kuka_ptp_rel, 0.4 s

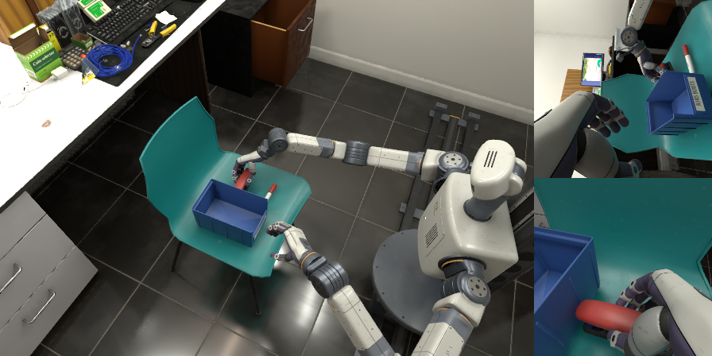R joints 73 14 -40 46 -126 62 -140, 810 -118 525, 5 58 -82, 98 -20 -8, 28, tips 16 27 124, 21 71 126, 3 69 125, -13 64 121, -27 68 109. L joints 102 64 -79 105 99 -40 -48, 619 216 724, 76 -6 -64, -15 95 -26, 46, tips 15 -16 124, 21 -77 125, 4 -77 125, -12 -78 122, -28 -79 109. Torso joints 185. Base. Camera 561 686 1692, 11 -58 -81, -98 -21 2

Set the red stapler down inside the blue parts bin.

R: PTP_REL {A1 -1.54, A2 3.57, A3 1.17, A4 13.18, A5 -9.79, A6 3.60, A7 19.81}
R: GRIP(13.5)
R: SET_thumb({thumb_x -1.3, thumb_y -4.9, thumb_z 2.3})
R: SET_index({index_x -0.7, index_y 1.8, index_z 1.0})
R: SET_middle({middle_x -0.7, middle_y 0.9, middle_z 0.0})
R: SET_ring({ring_x -0.2, ring_y 1.5, ring_z 0.9})
L: PTP_REL {A1 0.08, A2 -0.03, A3 0.04, A4 -0.06, A5 0.06, A6 -0.10, A7 0.00}
L: GRIP(45.9)
SET_torso({t1 -0.9})
